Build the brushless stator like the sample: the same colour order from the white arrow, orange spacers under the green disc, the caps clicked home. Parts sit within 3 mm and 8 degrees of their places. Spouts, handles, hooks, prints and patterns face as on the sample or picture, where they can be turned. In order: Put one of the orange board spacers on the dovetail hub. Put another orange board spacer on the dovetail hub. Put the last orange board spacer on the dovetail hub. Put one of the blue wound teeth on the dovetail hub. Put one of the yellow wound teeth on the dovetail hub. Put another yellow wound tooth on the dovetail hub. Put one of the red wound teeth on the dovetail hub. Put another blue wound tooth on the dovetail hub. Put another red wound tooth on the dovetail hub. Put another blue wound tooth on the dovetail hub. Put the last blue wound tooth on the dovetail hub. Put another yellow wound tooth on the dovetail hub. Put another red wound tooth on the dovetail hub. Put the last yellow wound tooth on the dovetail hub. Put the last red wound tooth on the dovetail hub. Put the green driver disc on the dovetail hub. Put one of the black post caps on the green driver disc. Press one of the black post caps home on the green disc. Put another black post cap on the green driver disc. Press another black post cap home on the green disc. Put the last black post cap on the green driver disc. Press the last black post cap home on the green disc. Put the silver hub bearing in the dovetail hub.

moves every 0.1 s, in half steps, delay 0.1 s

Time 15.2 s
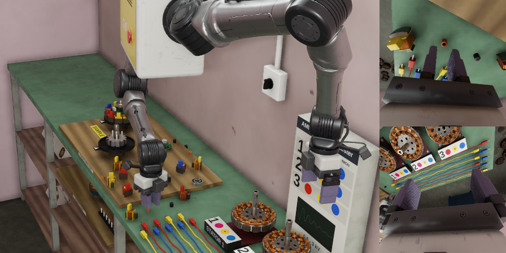C524 R585692583500600500524500403094e565574549 L480766680500600500576500565024e458692754

hold
hold
L500510500
L502522500
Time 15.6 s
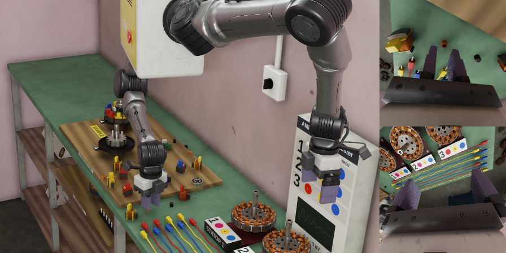C524 R585692583500600500524500403094e565574549 L480767680500600500576500565024e458692754

L502528500
L502524500
L500514500
hold
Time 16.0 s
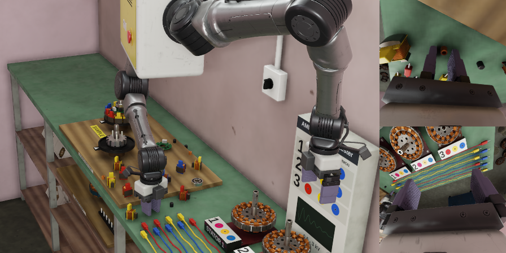C524 R585692583500600500524500403094e565574549 L480772680500600500576500565024e459693752

hold
L500500500500500500476
hold
hold
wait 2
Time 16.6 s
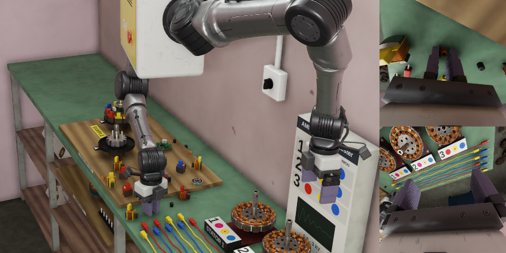C524 R585692583500600500524500403094e565574549 L480772680500600500576500565010e459693752

hold
L500496500
L500482500
L500462500e499496514
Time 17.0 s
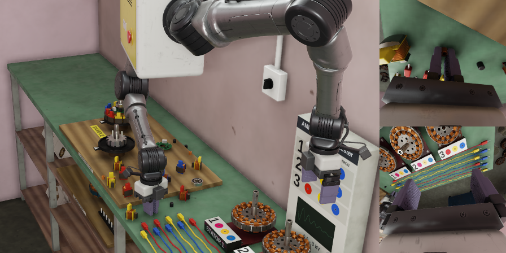C524 R585692583500600500524500403094e565574549 L480770680500600500576500565010e459693752

L500432500e495492522
L500406502e489490526
L494394512500502500500
L487398526500506500500
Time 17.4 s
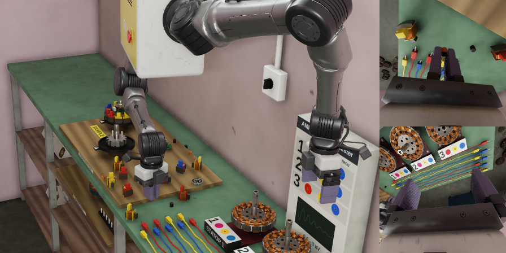C524 R585692583500600500524500403094e565574549 L480752681500600499576500565010e457691758

L478420551502510500500
L469448573502514500500
L463474587500518500500
L460492591500520500500
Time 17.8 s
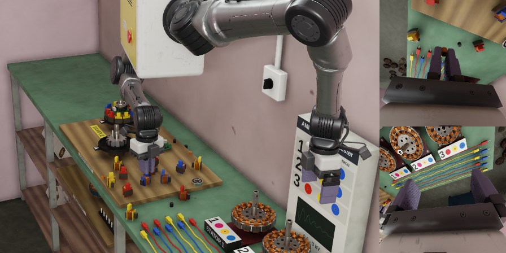C524 R585692583500600500524500403094e565574549 L474739695500600500582500557010e453683773

L462500593500518500500e499446590
L462502593500518500500e501440588
L460502593500518500500e499434582
L460500593500518500500
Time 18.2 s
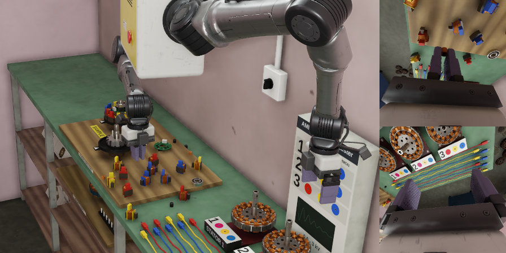C524 R585692583500600500524500403094e565574549 L465739715500600500589500545010e452670792

L462500593500518500500
L462500593502520500500
L460500593502520500500
L460500593500518502500
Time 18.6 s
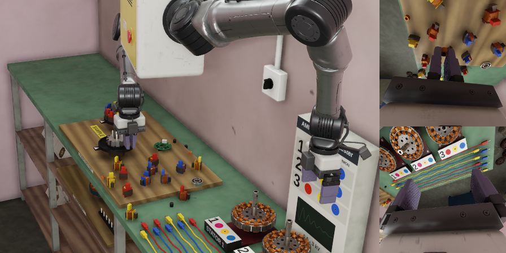C524 R585692583500600500524500403094e565574549 L457739735500600500595499531010e452654806

L460500593500518502500
L462502591500518500500
L463508587500518500500
L467516579500516500500
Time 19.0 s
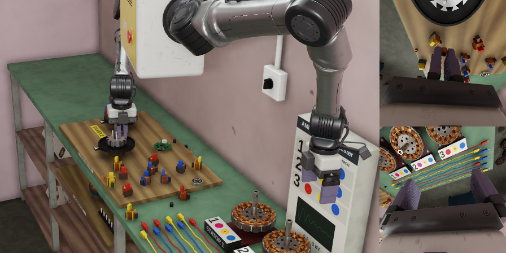C524 R585692583500600500524500403094e565574549 L449740754500600500598500518010e452639815

L476520559500512500500
L485518535500508500500
L493510516
hold
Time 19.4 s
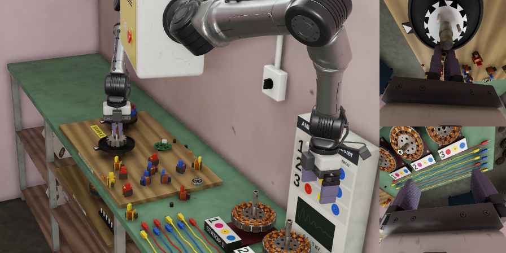C524 R585692583500600500524500403094e565574549 L445743763500600500599500512010e453635816

L500500500
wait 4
L498504498
L498506498
L498508498
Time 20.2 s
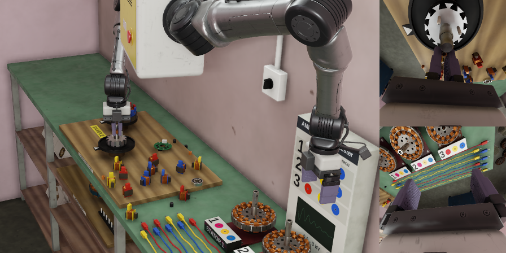C524 R585692583500600500524500403094e565574549 L445744763500600500599500512010e452636816

L500510500
L500512502
L500510502
L500510500
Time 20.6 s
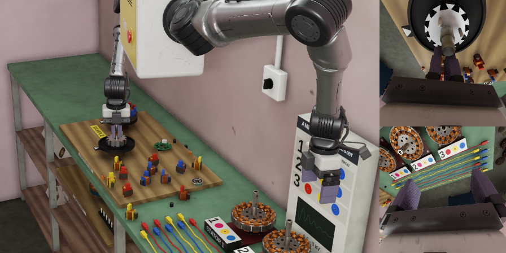C524 R585692583500600500524500403094e565574549 L445746763500600500599500512010e452638815

L500510500
L500512500
L500512498
L500510498
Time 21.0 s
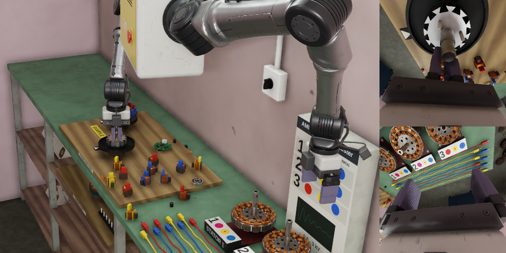C524 R585692583500600500524500403094e565574549 L445748763500600500599500512010e452640815

L500510500
L500510500
L500508500
hold
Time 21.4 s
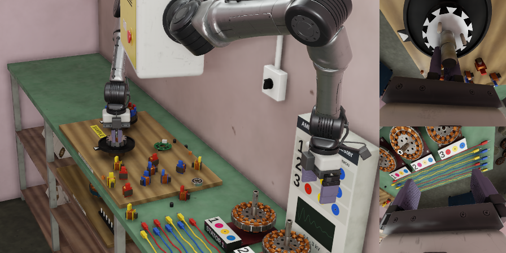C524 R585692583500600500524500403094e565574549 L445750763500600500599500512010e452641814

hold
L500500500
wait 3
L500500500500500500510
L500500500500500500509
hold
hold
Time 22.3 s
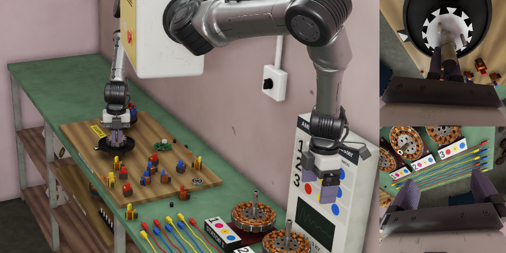C524 R585692583500600500524500403094e565574549 L445751763500600500599500512015e452641814

hold
hold
L500492500
L500474500
L498458496500498500500
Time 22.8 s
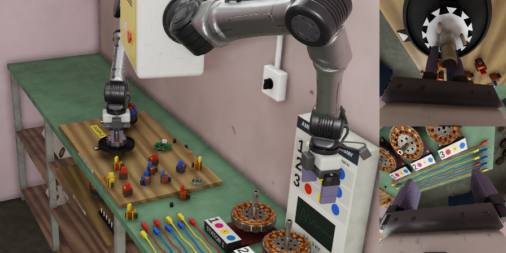C524 R585692583500600500524500403094e565574549 L445749763500600500599500512019e452639815

L495452486500496500500
L491460466500492500506
L484478437500484500500
L479498415500478500500
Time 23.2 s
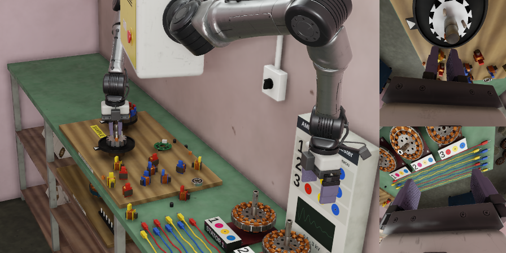C524 R585692583500600500524500403094e565574549 L444740758500600500599500517019e450638815

L476516403500476500500
L476534403500474500500
L478552407500476500500
L481564419500480500500
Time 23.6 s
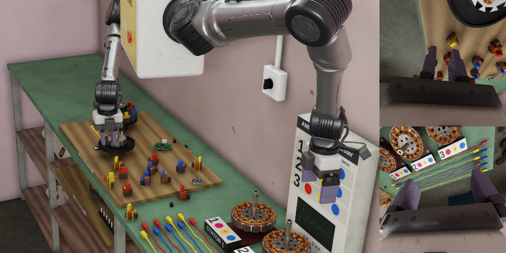C524 R585692583500600500524500403094e565574549 L438745738500600500594500535025e443654802

L486570443500486500500e490564440
L491564468500492500500e500548456
L498548488500496500500
L498528498
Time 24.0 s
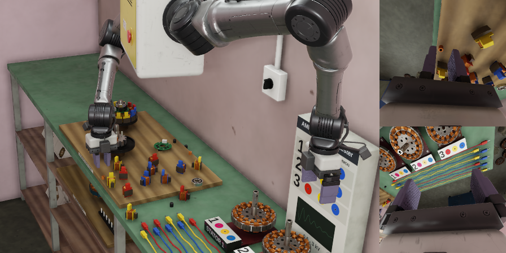C524 R585692583500600500524500403094e565574549 L436759727500600500590500543025e442665792

L500512502
hold
hold
hold
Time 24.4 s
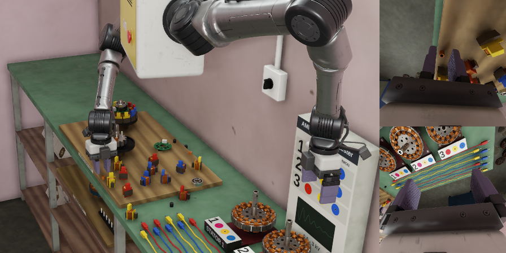C524 R585692583500600500524500403094e565574549 L436762727500600500590500543025e442666791

L500510500
L500522500
L500526500
L500524502
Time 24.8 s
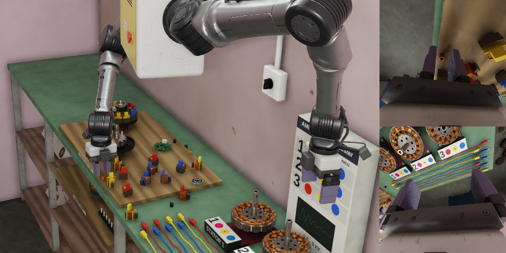C524 R585692583500600500524500403094e565574549 L436765727500600500590500543025e442667790

L500514500
L502506500
hold
L500500502500500500476
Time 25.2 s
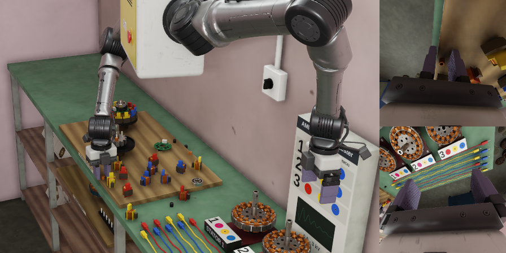C524 R585692583500600500524500403094e565574549 L436767727500600500590500543025e442668789

hold
hold
hold
hold
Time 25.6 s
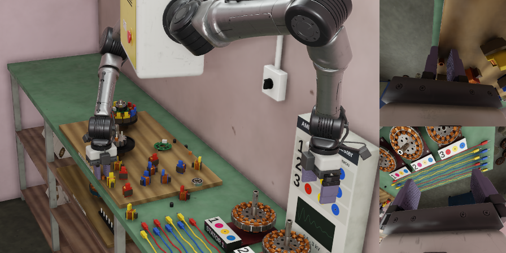C524 R585692583500600500524500403094e565574549 L436767727500600500590500543011e442668789

hold
L500498500
L500490500
L500476502
